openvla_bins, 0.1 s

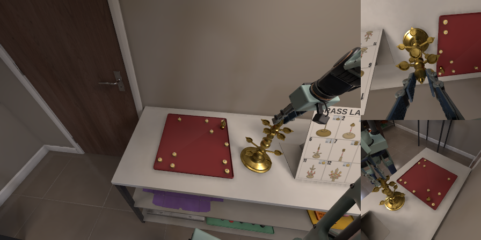R 402 -2 607, -2 43 90, -100 4 -4, 29. Camera 727, 0 -71 -70

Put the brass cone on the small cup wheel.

128 129 129 126 128 128 80
